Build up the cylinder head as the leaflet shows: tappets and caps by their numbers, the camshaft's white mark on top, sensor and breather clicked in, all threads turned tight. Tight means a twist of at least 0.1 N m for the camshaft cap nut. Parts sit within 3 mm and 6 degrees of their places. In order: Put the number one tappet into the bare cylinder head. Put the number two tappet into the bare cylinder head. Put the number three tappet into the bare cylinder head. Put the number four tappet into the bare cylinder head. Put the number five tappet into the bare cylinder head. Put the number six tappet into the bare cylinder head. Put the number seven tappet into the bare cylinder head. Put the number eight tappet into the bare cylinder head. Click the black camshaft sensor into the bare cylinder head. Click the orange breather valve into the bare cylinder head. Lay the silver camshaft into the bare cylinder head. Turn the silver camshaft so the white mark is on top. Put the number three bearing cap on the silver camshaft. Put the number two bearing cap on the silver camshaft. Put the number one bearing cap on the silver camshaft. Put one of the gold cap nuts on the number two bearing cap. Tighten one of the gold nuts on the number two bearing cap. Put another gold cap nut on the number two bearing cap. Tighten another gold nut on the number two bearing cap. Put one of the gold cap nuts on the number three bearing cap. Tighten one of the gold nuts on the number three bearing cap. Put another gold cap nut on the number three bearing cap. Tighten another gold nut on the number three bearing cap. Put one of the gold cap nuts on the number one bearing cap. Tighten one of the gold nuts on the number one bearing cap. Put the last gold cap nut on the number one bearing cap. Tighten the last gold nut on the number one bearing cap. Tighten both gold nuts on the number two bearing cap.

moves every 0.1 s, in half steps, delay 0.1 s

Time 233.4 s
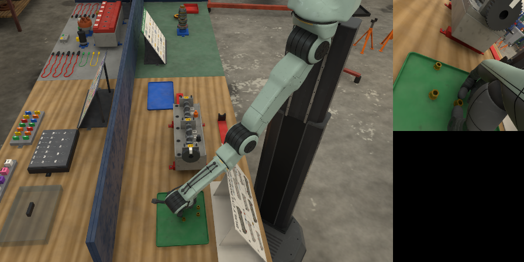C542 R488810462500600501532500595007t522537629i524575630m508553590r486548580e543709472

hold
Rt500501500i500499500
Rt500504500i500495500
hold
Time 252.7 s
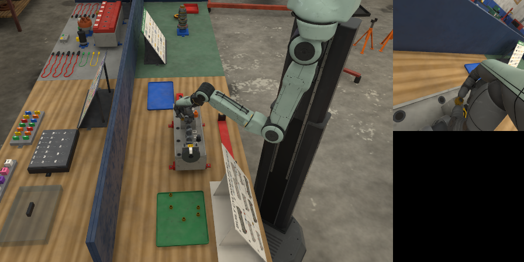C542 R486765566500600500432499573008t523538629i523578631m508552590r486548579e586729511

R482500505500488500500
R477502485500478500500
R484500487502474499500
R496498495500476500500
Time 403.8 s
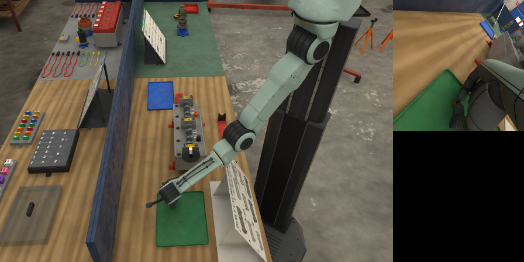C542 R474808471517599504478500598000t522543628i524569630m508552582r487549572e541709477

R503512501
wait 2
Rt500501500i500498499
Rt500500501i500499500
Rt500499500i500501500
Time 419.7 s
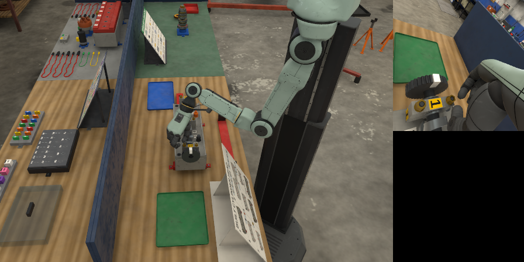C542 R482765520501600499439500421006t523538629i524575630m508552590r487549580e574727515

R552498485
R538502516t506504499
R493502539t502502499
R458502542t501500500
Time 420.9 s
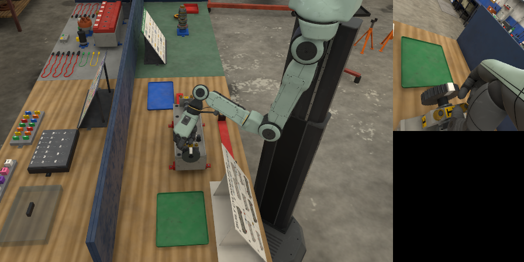C542 R491765518499600500439499421007t522537629i524575630m508552590r487549580e582729513

R462500534
hold
hold
R504498499
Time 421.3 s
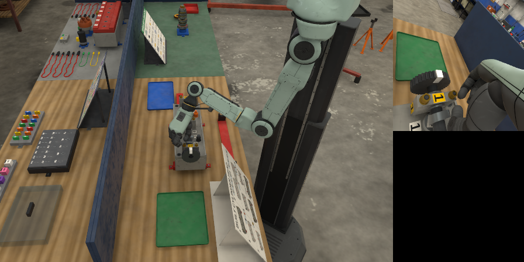C542 R485765524500600499439500421006t523538628i524575631m508552590r487549580e575727516

R500498494
R485500482
R477502468
R506500459
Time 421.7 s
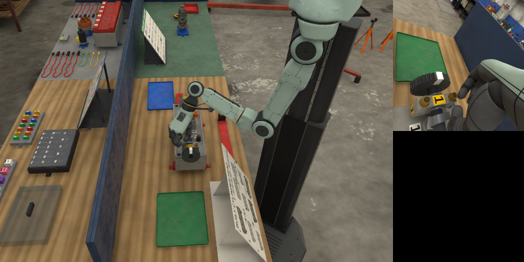C542 R484765522500600500439500421006t523538628i524575630m508552590r487549580e575727516

R541498461
R553500486
R540502515t506503499
R495500536t502501500
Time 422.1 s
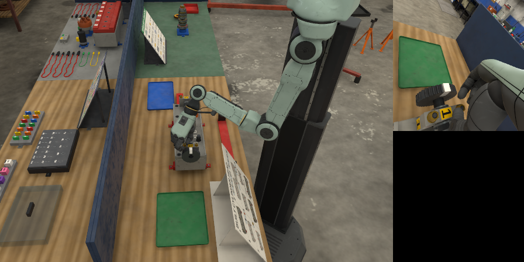C542 R489765517500600500439500421008t521537629i524575630m508552590r487549580e581729513

R457502540t500501500
R446502516t499500500
R463502486
R507498461
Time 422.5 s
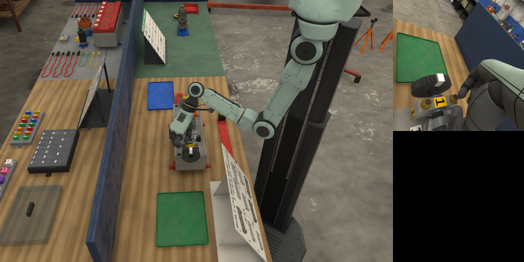C542 R484765522500600500439500420007t523538629i524576631m508552590r487549580e575727516

R544496458
R553498486
R540502515t507503498
R493502539t502502499
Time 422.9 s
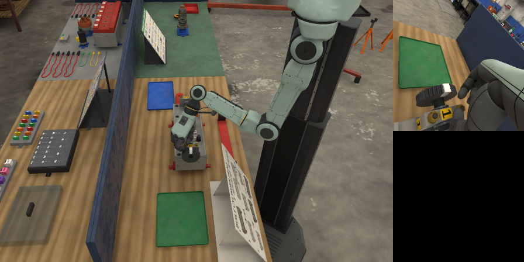C542 R489765517500600500439500421008t521536629i524575630m508552590r487549580e581728513

R457502540
R446500516t499500500
R465500486
R507498461
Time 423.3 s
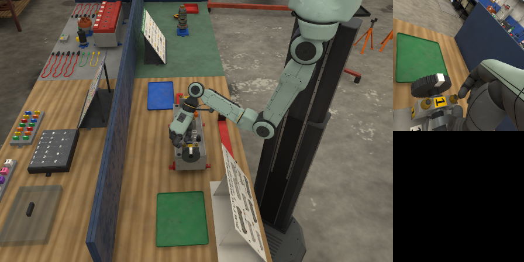C542 R484765522500600500439500420007t523538628i524576631m508552590r487549580e575727516

R544498458
R552500485
R538502516t507503499
R493502539
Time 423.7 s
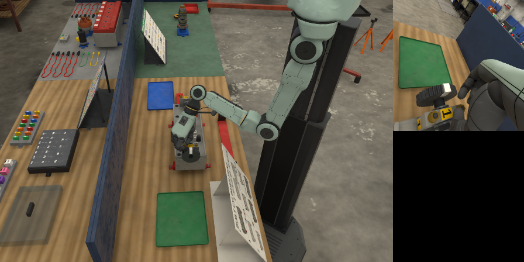C542 R489765516500600500439500421008t521537629i524575630m508552590r487549580e581729513

R457502540t501501500
R446500516
R444496498t499500500i498502502
R478498483i498502502
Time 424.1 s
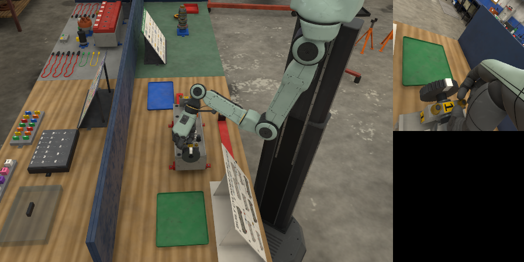C542 R487765519500600500440500420005t523538629i525573629m508552590r487549580e577728515

R529502470
R551500483
R550500507t506501500
R505498530t504501499i500500499
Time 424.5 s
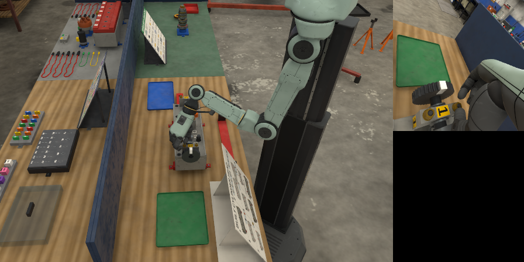C542 R488765517500600500439500421008t519537629i524575631m508552590r487549580e580728513

R459500539t501500500
R444502517
R442498499i499501502
R487500477i499501501
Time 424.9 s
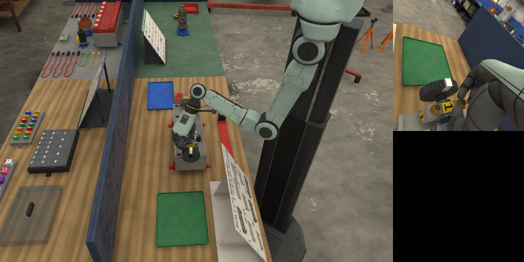C542 R486765520499600500440500420006t523538629i525574629m508552590r487549580e577728515

R538500464
R556498483
R548500509
R500500534t503502499
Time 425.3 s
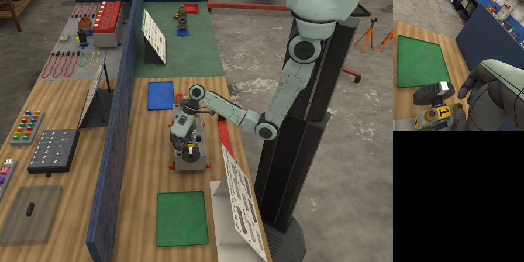C542 R488765517500600500439500421008t520537629i524575631m508552590r487549580e580728513

R458502542t501501500
R454502524
R457498512503502503500
R474498505501490502500i498501502
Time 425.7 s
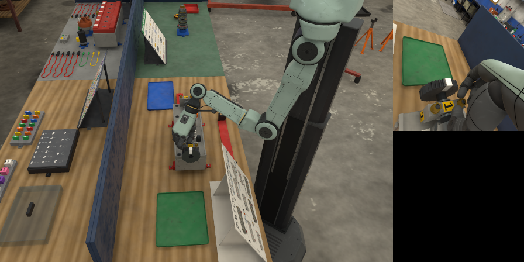C542 R489765519501600499441500419006t523538629i526574629m508552590r487549580e577728514

R507504491499474498500t499500500
R516500485500468500500
R512498487500468500500i500499500
R502498495500480500500i500499499
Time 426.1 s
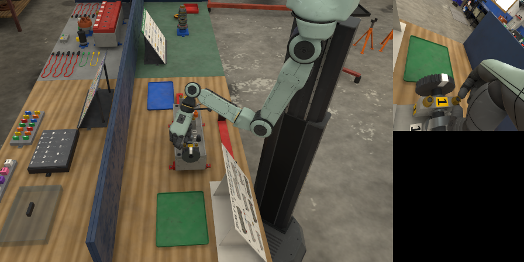C542 R486765520500600500454500411007t522538629i524576631m508552590r487549580e573727516

R496500501
hold
hold
hold
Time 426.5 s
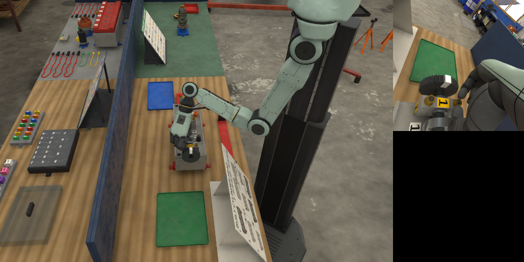C542 R486765519500600500462500408006t522538629i524575630m508552590r487549580e571726517

hold
R502500499
hold
R500500500
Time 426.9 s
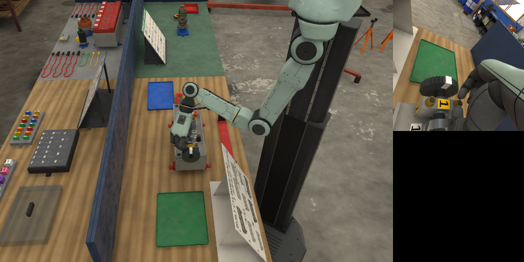C542 R487765519500600500462500408006t522538629i524575630m508552590r487549580e571726517

R501500497
hold
hold
R501500502500508500500t500503500i500497500
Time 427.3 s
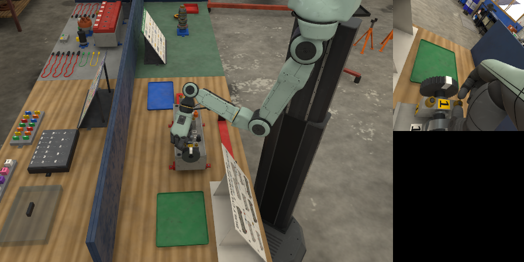C542 R487765518500600500462500408006t522538629i524575630m508552590r487549580e571726517

R501500502500514500500t500504500i500495500
R500500500500512500500t500504500
Rt500503500i500495500
R500500500500500500500t501503498i501496498
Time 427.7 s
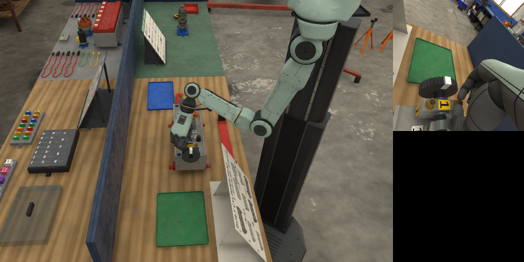C542 R487765519500600500455500411002t522541629i524571631m508552590r487549580e573727516

R500500500500496500500t502513492i503487492m500500497r500500497
R500500500500498500500t503522486i504480486m500500496r500500496
R500498500500504500500t504524485i505478485
R498498501500522500500t503525485i504477485m500500496r500500497
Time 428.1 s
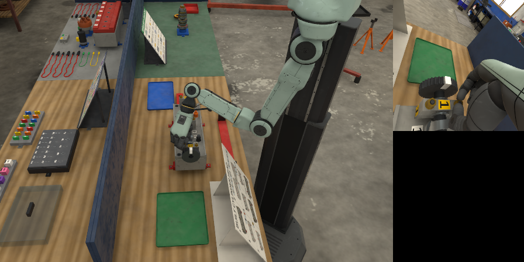C542 R487765519500600500456500410000t523542628i525570630m508552587r487549577e573727516

R499498503500540500500i504476485m501500496r500500497
R498498505501542502500r500500497
R496500506501538502500m500500496r500500497
R495500508500534500500t505525484m500500496r500501497
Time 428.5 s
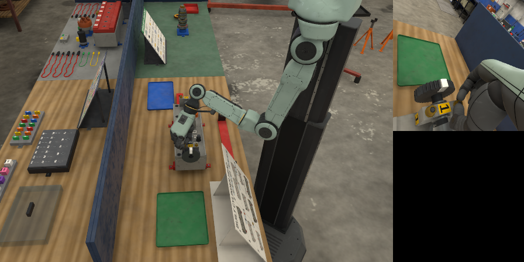C542 R487765519500600500436500423000t521543629i525569630m508552582r487549573e579728513

R495500510500532500500
R494500513500534500500m500500497r500501497
R495500515500532500500
R495500515502522499500m500501498r500501498
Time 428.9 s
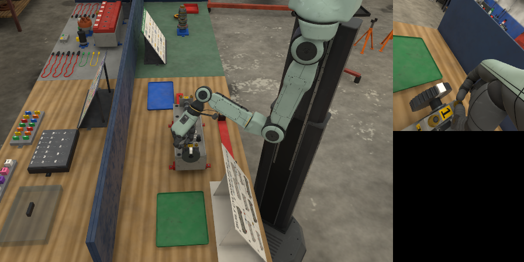C542 R487765519500600499419499441000t519543629i525569631m508552578r487550570e586729511

R494502513502512499500
Rt508525484m500502499r499502499
hold
hold
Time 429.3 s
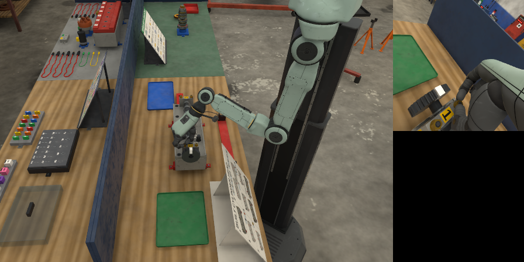C542 R487765519500600499414500449000t519543629i525570631m508553576r487551568e588729509

R497502510t505514493i502487493
R498502507t499500500i500499500m500499500r501499500
R500502504t500499500i500501500
Ri499501500
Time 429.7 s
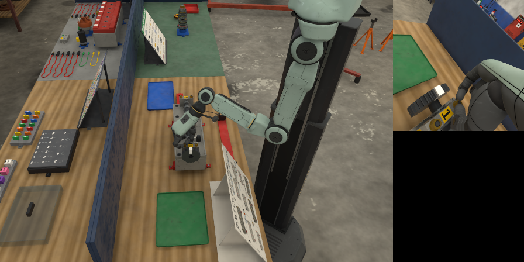C542 R487765519500600500413500450000t519543629i526570631m508554576r486552568e588729509

Rt500498500i500501500
R500502500500498500500t500498500i500501500
Rt500495500i499505500m500500501r500500501
R500500500500500500500t502495500i499506499m500499506r500498506
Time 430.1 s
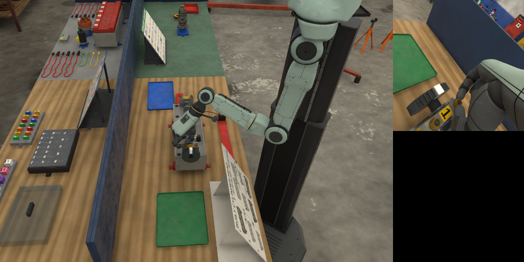C542 R487765519500600500414500450003t519541629i526572631m508553576r487551568e588729509

Rt502497500i498504499m500498509r500497508
Rt503499500i499501499m500498509r500497508
R502500499i499499500m500500507r500499506
Rm500501505r500500504
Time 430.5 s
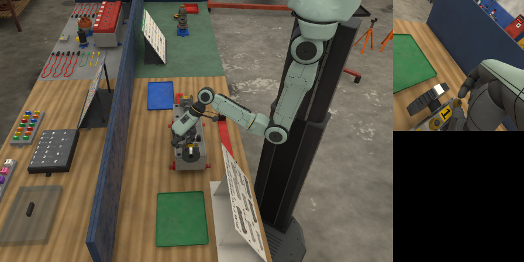C542 R487765519500600500414500450008t521537629i524576630m508551585r487548576e588729509

hold
hold
R499500503
hold
